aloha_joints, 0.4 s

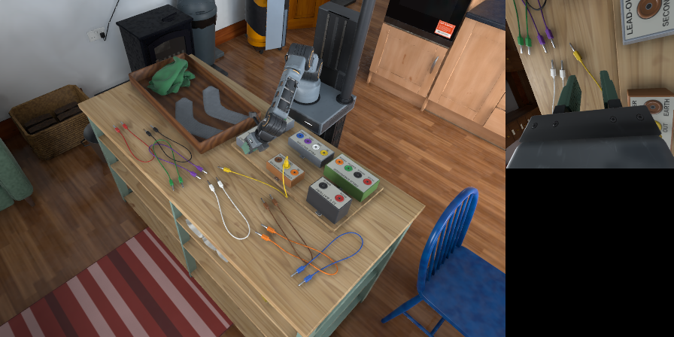R joints -23 45 69 -34 72 -46, 615 131 141, 18 -50 -85, -96 9 -25, 34. Torso joints 478. Base. Camera 1367 851 1171, -49 -46 -74, -69 72 1
[-0.407, 0.777, 1.200, -0.589, 1.264, -0.797, 0.36, 0.478, 0.000, 0.000, 0.000]

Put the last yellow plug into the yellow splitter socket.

[-0.390, 1.029, 1.001, -0.961, 1.354, -1.049, 0.36, 0.478, 0.000, 0.000, 0.000]
